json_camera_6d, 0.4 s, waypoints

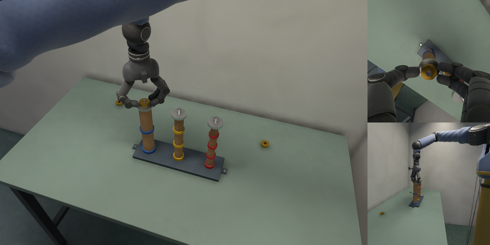R -132 -63 914, -2 71 71, 94 -23 26, 36, tips 0 -30 159, 15 28 161, -15 29 160. Base. Camera 859, 2 -71 -71
{"arm": {"position": [-0.132, -0.063, 0.914], "rotation": [-0.345, -0.670, 0.657, 0.938, -0.229, 0.258], "gripper": 0.036, "thumb": [0.000, -0.030, 0.159], "index": [0.015, 0.028, 0.161], "middle": [-0.015, 0.029, 0.160]}, "base": [0.000, 0.000, 0.000]}

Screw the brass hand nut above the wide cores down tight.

{"arm": {"position": [-0.133, -0.063, 0.914], "rotation": [-0.610, -0.575, 0.546, 0.792, -0.422, 0.441], "gripper": 0.036, "thumb": [0.000, -0.030, 0.159], "index": [0.015, 0.028, 0.161], "middle": [-0.015, 0.028, 0.160]}, "base": [0.000, 0.000, 0.000]}
